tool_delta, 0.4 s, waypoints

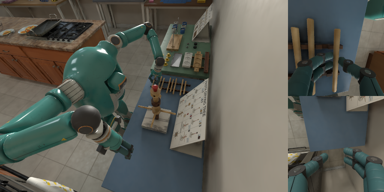R -137 523 163, 17 98 -5, 93 -18 -31, 34, tips 0 -26 146, 12 25 146, -12 25 147. L 1 861 863, -25 97 6, -93 -25 26, 7, tips 0 12 145, 12 -12 146, -12 -12 146. Base. Camera 902, -8 77 63, 100 10 0

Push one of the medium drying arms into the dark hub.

R500500500500500500499t500500500i500500500m500499500 L550472445507508445493t500490496i500507497m500507497 B499500500
